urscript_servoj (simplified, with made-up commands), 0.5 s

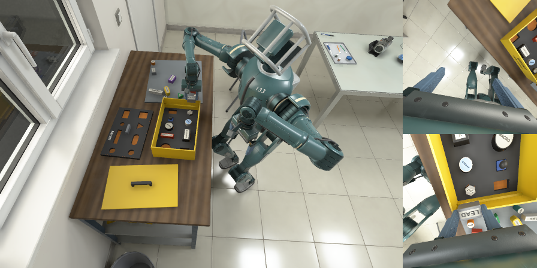R joints 99 67 -95 133 -85 91 8, 326 -240 140, 0 -1 -100, 85 -52 0, 50. L joints 133 56 -100 115 -57 103 -119, 349 230 323, 0 0 -100, 0 -100 0, 110. Torso joints 349. Base. Camera 772 586 1107, -31 -48 -82, -87 49 4
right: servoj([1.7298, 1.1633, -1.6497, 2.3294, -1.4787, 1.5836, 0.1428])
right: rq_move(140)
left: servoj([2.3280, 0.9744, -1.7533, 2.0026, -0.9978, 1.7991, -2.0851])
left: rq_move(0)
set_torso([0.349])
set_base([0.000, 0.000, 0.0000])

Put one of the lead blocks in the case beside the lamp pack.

right: servoj([1.6864, 0.7213, -1.6194, 2.0205, -1.4823, 1.5583, 0.2942])
right: rq_move(158)
left: servoj([2.3283, 0.9761, -1.7530, 2.0037, -0.9971, 1.7988, -2.0851])
set_base([0.000, 0.000, -0.0003])
